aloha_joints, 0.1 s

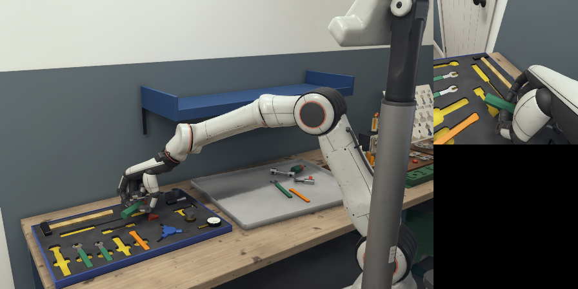R joints -31 24 90 23 34 -33, 620 455 876, -9 24 -97, 80 60 8, 8, tips 24 46 154, 25 86 156, 9 64 89, -14 60 80, -31 60 72. Torso joints 344. Base. Camera -526 694 1436, 87 -39 -29, -41 -91 -1
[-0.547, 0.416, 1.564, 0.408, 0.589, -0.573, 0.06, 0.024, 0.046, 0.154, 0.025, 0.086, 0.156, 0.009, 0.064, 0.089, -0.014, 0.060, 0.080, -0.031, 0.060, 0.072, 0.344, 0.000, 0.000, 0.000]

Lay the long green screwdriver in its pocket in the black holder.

[-0.629, 0.453, 1.516, 0.189, 0.490, -0.188, 0.00, 0.025, 0.053, 0.151, 0.026, 0.079, 0.153, 0.009, 0.064, 0.089, -0.014, 0.060, 0.080, -0.031, 0.060, 0.072, 0.344, 0.000, 0.000, 0.000]
